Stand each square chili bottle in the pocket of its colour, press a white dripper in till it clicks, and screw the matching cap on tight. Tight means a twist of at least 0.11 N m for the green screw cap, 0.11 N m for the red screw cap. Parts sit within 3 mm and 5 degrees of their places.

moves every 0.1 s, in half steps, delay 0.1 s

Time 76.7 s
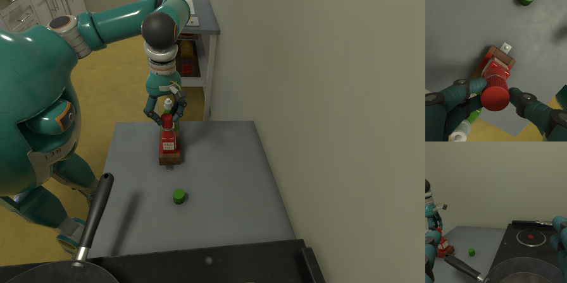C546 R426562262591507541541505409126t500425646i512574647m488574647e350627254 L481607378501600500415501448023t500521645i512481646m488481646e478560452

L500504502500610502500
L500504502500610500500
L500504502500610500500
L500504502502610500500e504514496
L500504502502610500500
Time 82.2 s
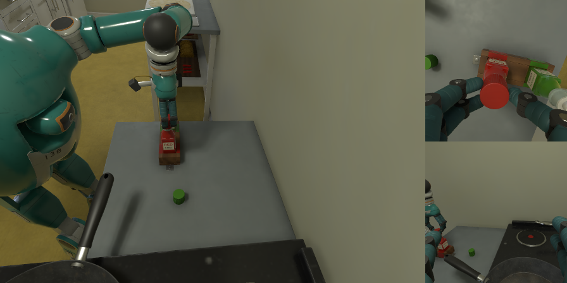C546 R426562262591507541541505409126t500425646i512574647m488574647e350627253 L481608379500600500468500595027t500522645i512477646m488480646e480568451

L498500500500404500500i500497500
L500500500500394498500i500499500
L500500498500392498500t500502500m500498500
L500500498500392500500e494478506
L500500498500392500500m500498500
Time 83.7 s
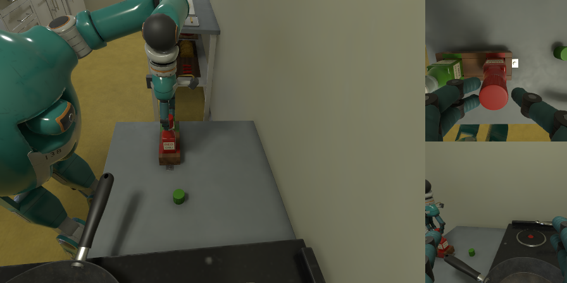C546 R426561262591507541541505409126t500425646i512574647m488574647e350627253 L482608378501600500514500401036t500527646i512474647m488474646e477556452

L500498500498392498500
L500500500500392500500t500496500i500504500m500504500
L502500500500392500500t500495500i500510500m500510500
L502502502500400500500t500495500i500505500e492482502
L500500502500438500500t500495500i500505500m500504500
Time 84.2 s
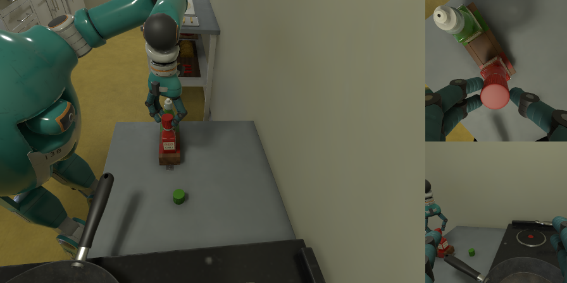C546 R426562262591507541541506409126t500425646i512574647m488574647e350627253 L482608378501600500591499460027t500523646i512479647m488479646e475552453

L500498500500478500500t500497499i500502499
L500500500t500491497i500506498m500505498
Lt500486494i500510496m500510496
L500500500500506500500t500485494i500511496m500511496
L500500500500542500500t500485494i500512496
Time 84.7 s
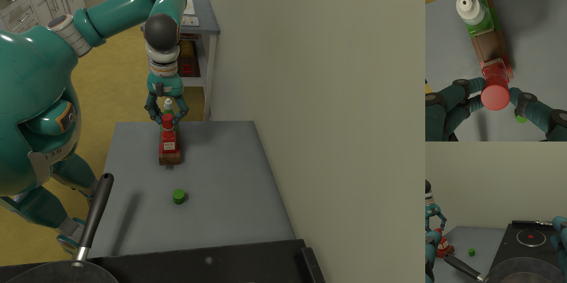C546 R426562262591507541541505409126t500425646i512574647m488574647e350627253 L482608378501600500597499476023t500521645i512480646m488481646e474550453

L500498498500580500500
L500500498500598500500t500486495
L498500500500602500500e504510500
L498498500500600500500
L498498500500600500500
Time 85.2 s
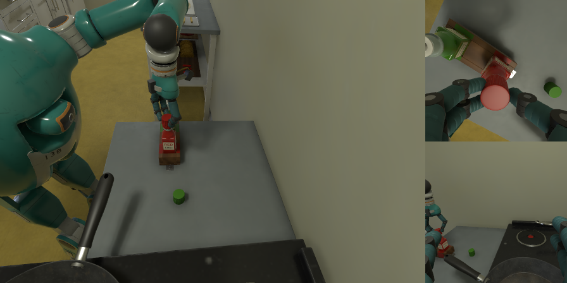C546 R426561262591507541541505409126t500425646i512574647m488574647e350627253 L482608378501600500553499415023t500521645i512481646m488481646e476553453

L500500500500602500500
L500500500500602500500
L498498500500602500500e504512500
L498498500500602500500
L498500498500602500500
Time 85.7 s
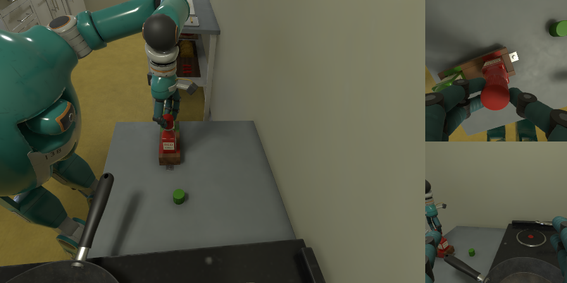C546 R426561262591507541541505409126t500425646i512574647m488574647e350627253 L481608378501600500461500408023t500521645i512480646m488481646e477558453

L498500500500602502500
L498498502500602502500e502508500
L500500502500598500500
L500500500500582500500
L500500500500566500500
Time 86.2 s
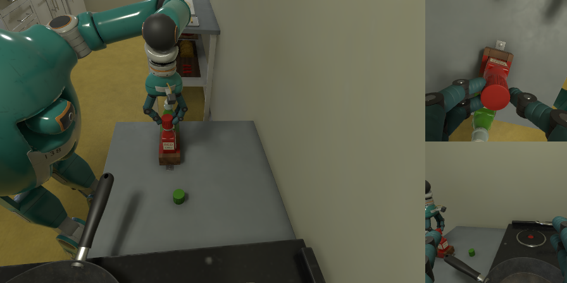C546 R426561262591507541541506409126t500425646i512574647m488574647e350627254 L481608378501600500403501476023t500521645i512480646m488481646e479561452

L500498500500560500500
L498500500500558500500
L498500500500558500500
L500500500500558500500
L500500500500558502500
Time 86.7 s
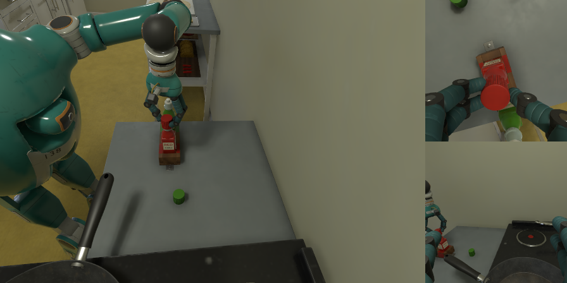C546 R426561262591507541541505409126t500425646i512574647m488574647e350627254 L481608378501600499405501532023t500521645i512480646m488481646e479565452

L500498502502558502500e502504498
L500498502502558500500
L500498500500556500500
L500498500500544500500
L500500500500488500500
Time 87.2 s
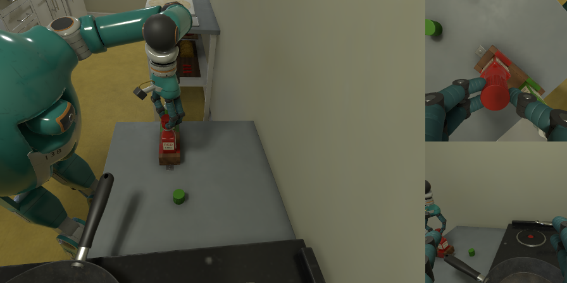C546 R426561262591507541541505409126t500425646i512574647m488574647e350627253 L481608379501600500434501575023t500521645i512480646m488481646e480567452

hold
hold
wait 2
L500500500500496500500
L500500500500492500500t500489497i500509498m500508498
Lt500496499i500503499m500503499
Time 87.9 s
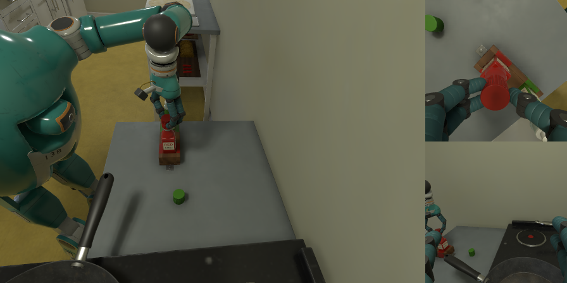C546 R426562262591507541541505409126t500425646i512574647m488574647e350627253 L481608379501600500426500568023t500521645i512481646m488481646e480567452

Lt500501500i500499500m500499500
Lt500502500i500498500m500498500
Lt500503500i500497500m500497500
Li500497500
hold
Li500498500m500498500
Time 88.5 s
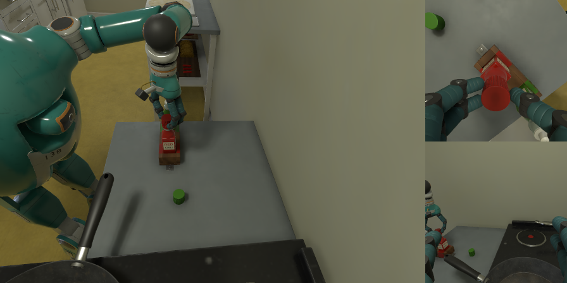C546 R426562262591507541541505409126t500425646i512574647m488574647e350627253 L481608379501600500425500566030t500525645i512477647m488478646e480567452

L500498500t500503500i500496500m500495500
L500492500t500507500i500493500m500492500
L500482500
L500472498500496500500e494472498
L502464494500490500500m500498500e490456494
L504466482500476500500e492460484
